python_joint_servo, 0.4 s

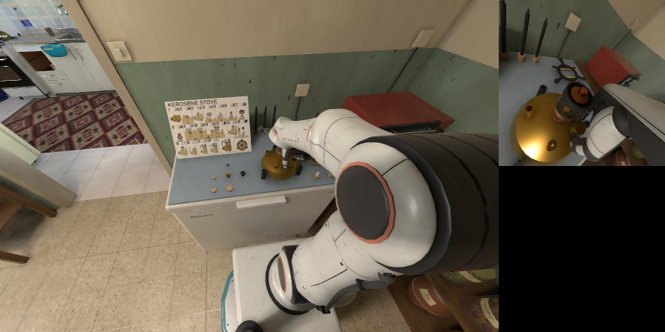R joints 4 -6 133 -60 44 74, 509 -123 115, 0 0 -100, 58 -81 0, 26, tips 21 33 177, 22 100 178, 9 62 106, -14 57 94, -30 55 84. Torso joints 495. Base. Head -8 50. Camera 17 145 708, 64 -9 -77, -14 -99 0
arm.servo_j([0.075, -0.098, 2.314, -1.054, 0.775, 1.294])
arm.gripper.move(0.026)
arm.move_thumb(0.021, 0.033, 0.177)
arm.move_index(0.022, 0.100, 0.178)
arm.move_middle(0.009, 0.062, 0.106)
arm.move_ring(-0.014, 0.057, 0.094)
arm.move_little(-0.030, 0.055, 0.084)
torso.move(0.495)
base.move(0.000, 0.000, 0.000)
head.move(-0.141, 0.872)

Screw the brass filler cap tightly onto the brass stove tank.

arm.servo_j([0.122, -0.132, 2.346, -0.979, 0.640, 1.136])
arm.gripper.move(0.027)
